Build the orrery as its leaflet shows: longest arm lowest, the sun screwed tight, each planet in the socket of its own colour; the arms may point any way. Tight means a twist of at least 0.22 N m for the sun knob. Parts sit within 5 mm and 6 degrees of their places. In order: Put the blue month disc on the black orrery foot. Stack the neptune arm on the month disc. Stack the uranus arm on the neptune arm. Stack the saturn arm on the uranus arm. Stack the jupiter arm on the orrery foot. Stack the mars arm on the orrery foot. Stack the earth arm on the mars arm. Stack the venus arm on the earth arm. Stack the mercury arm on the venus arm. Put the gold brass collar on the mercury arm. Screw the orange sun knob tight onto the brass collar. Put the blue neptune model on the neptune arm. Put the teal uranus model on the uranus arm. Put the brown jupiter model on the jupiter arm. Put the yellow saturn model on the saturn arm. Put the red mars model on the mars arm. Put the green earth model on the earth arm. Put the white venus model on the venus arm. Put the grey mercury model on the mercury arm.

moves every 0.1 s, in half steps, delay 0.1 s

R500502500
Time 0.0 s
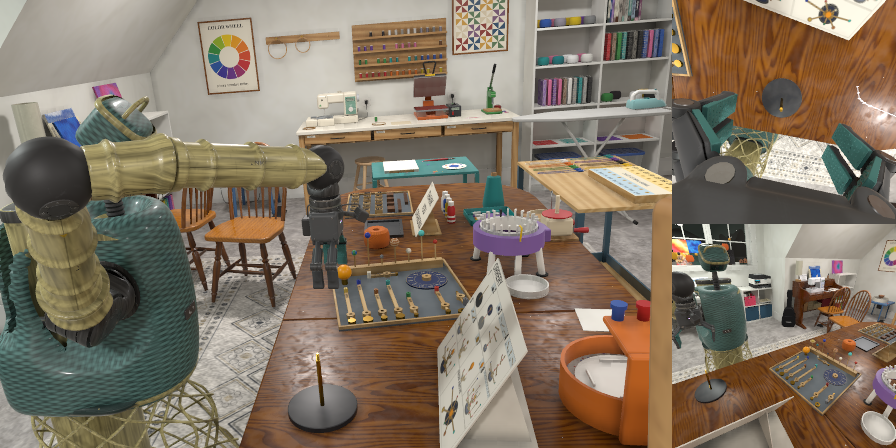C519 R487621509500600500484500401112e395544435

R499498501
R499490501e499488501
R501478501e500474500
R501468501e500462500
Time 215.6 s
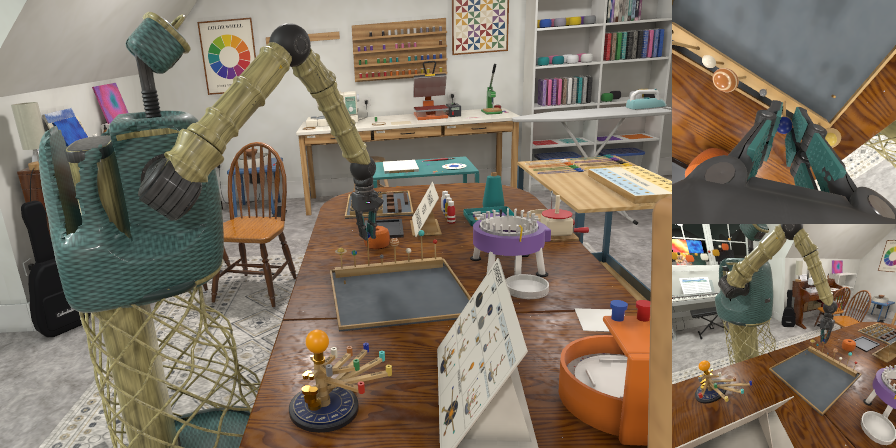C519 R514665693500600500406500467017e466506648

R499452499e479466478
R497440494e475458471
R498448479e480460465
R497468459e490466461
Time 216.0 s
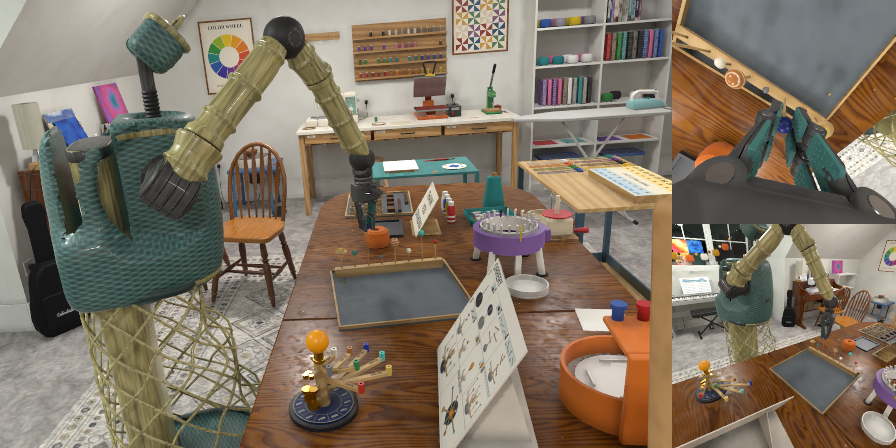C519 R513653691500600500406501467017e461498643

R497488432499498501500e499470450
R496496410499496501500e503472440
R493500398500496500500e504472433
R491498394500496500500e501470433
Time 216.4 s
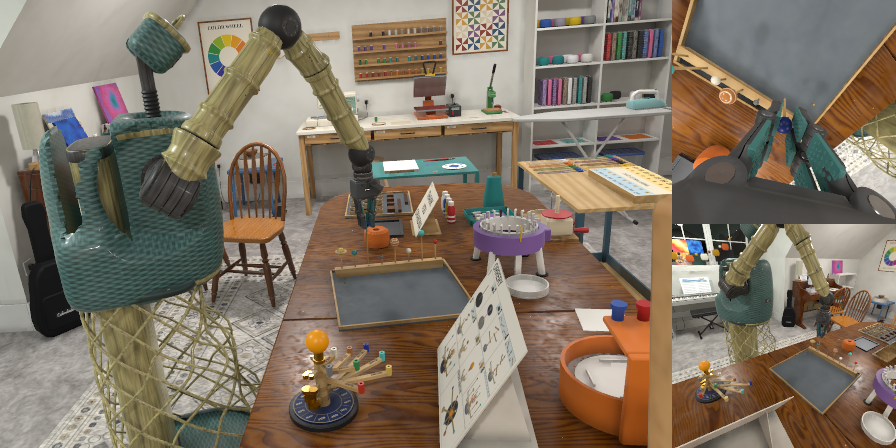C519 R512651676500600500406500465017e462492630

R492498393e501472433
R493500396497498500500e500476432
R493498396497496500500e498478431
R492498393497496500500
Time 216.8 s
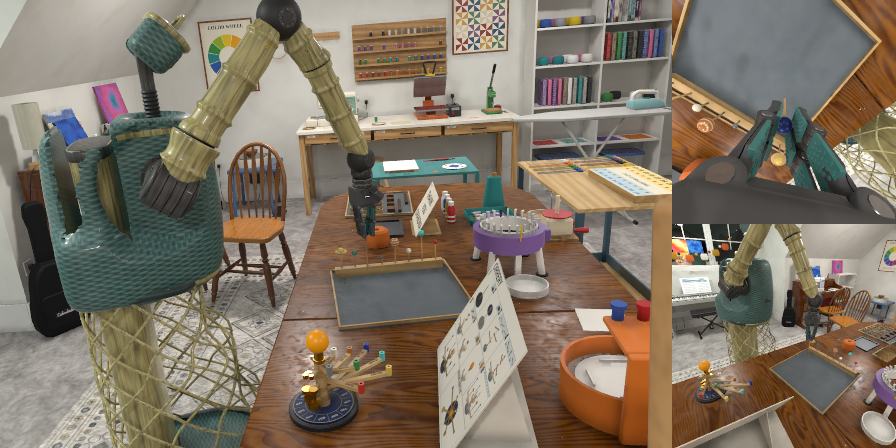C519 R511650650500600500407500462017e463487615

R492498393500496500500
R493498396500496500500
R494500394497496500500
R494500394497496500500e493486428
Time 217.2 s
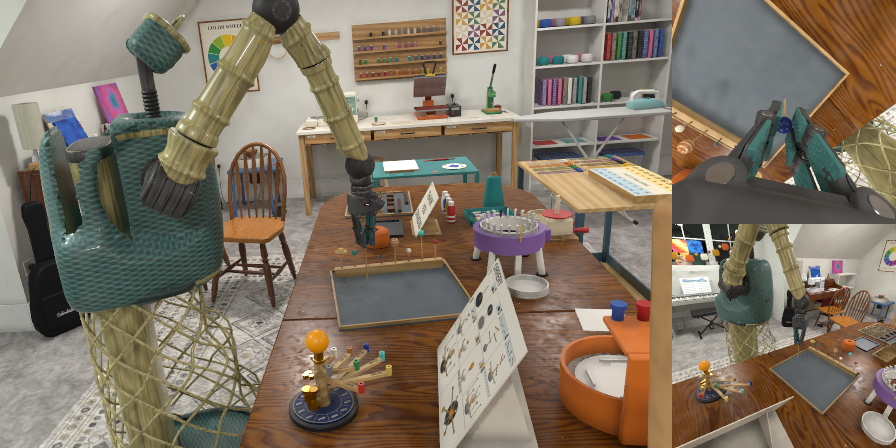C519 R509649629500600501408500460017e463484599

R493498396e489486420
R491498394499496501500
R491498394
R494498394499496499500
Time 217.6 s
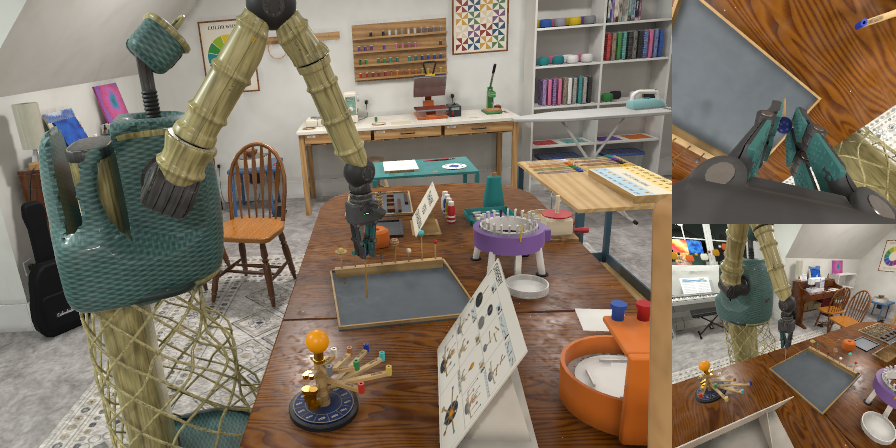C519 R508649606500600501410500457017e461482581

R492498393
R494498394497496500500e478494423
R494498394e475496420
R494500394497498500500
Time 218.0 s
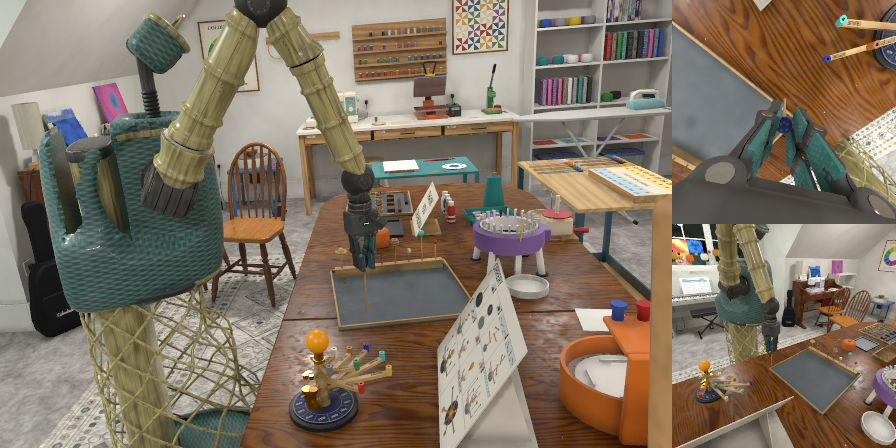C519 R506648583500600501411500455017e457482563

R493500396497496500500
R493498401
R495500420499498499500
R497506441499498499500e481504456
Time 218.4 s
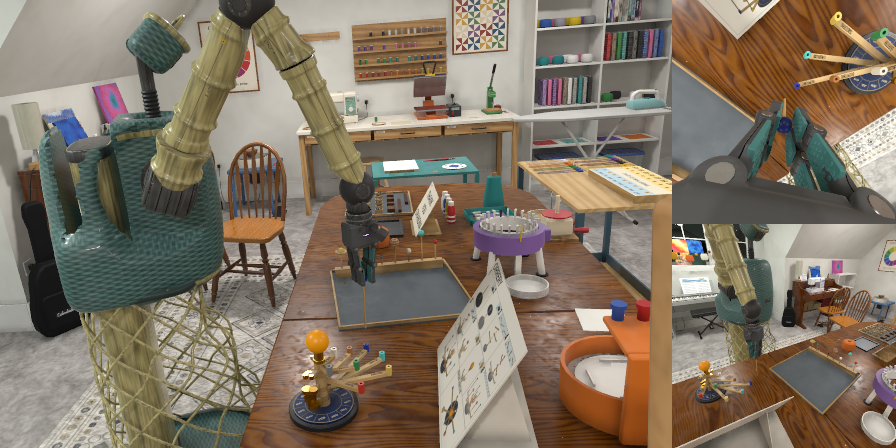C519 R504648561500600501412500453017e452482547

R500512467
R502516486
hold
R501504501
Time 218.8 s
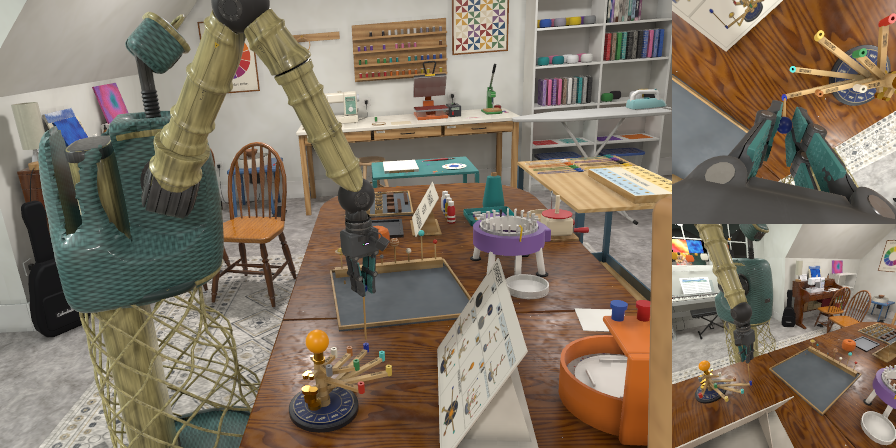C519 R504650555500600500412500452017e453484544

hold
R499502501
hold
hold
